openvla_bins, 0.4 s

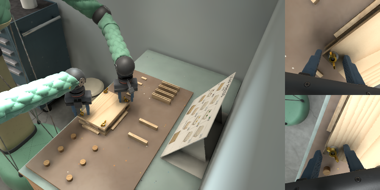R -287 83 1076, -3 72 69, 99 -7 12, 48. L -83 22 1150, -3 72 69, -99 7 -11, 48. Base. Camera 888, 3 -72 -69

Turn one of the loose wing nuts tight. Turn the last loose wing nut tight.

129 128 127 128 128 128 0 128 128 129 128 128 128 17 128 128 128
